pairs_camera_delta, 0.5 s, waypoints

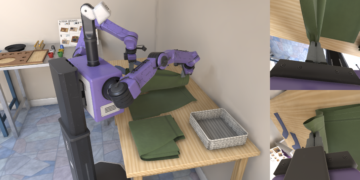R 344 -107 1563, -9 45 89, 16 88 -44, 6. L -24 -138 1428, 0 78 62, 18 61 -77, 4. Base. Camera 815, -2 -87 -49

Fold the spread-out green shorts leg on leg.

R: position x=-2 y=-2 z=+3 rotation rx=+0.1 ry=-0.2 rz=-0.2 grip=-1 | L: position x=-2 y=+0 z=+1 rotation rx=+0.0 ry=-0.1 rz=+0.2 grip=+1 | base forward=+0 left=+0 turn_left=+0.0
